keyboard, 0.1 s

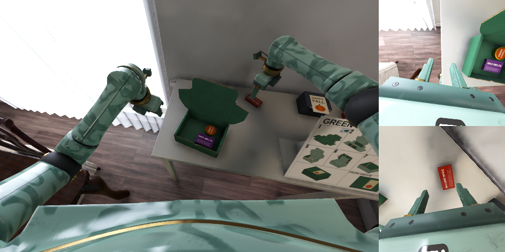R 317 493 465, 4 100 5, 76 -6 65, 68. L -139 462 333, 10 97 24, 91 2 -42, 41. Base. Camera 583, 0 87 50, 100 0 0

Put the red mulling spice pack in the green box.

R> d4 f7 w5
